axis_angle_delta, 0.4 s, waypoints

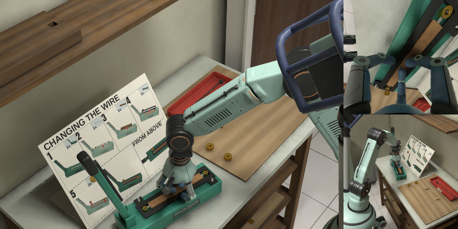R 391 275 72, 4 0 -100, 97 -23 4, 22, tips 0 -21 132, 14 11 131, -14 11 130. Base. Camera -242 953 1214, 51 -54 -67, -75 -66 -4

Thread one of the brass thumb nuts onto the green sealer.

position: 0.0 0.0 3.5; rotation: 0.86 -0.48 0.18 0.1; gripper: 2.6; thumb: 0.0 0.0 0.0; index: 0.4 0.0 0.2; middle: -0.4 -0.1 0.1
base: 0.0 0.0 0.0
